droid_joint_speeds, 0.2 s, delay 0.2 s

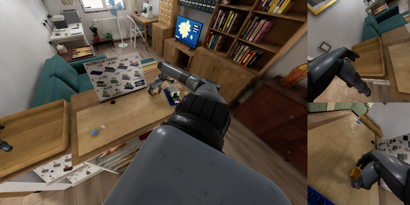R joints -8 63 9 73 102 -75 -81, 402 -582 38, 0 1 -100, 61 79 0, 47, tips 17 15 124, 26 78 125, 6 78 125, -13 40 67. L joints 47 39 -34 115 35 -100 55, 597 107 311, 0 0 -100, -100 0 0, 96, tips 17 13 122, 29 -106 123, 6 -107 125, -18 -107 121. Torso joints 758. Base. Head -58 51. Camera 91 -65 657, 34 -53 -78, -85 -53 0

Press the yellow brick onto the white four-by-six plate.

[0.00, 0.00, 0.00, -0.01, 0.00, 0.00, -0.01, 0.51, 0.000, 0.000, 0.000, 0.000, 0.000, 0.000, 0.000, 0.000, 0.000, 0.000, 0.000, 0.000, 0.00, 0.00, 0.00, 0.00, 0.00, 0.00, 0.00, 0.00, 0.000, 0.000, 0.000, 0.000, 0.000, 0.000, 0.000, 0.000, 0.000, 0.000, 0.000, 0.000, 0.000, 0.000, 0.000, 0.00, 0.00, 0.00]
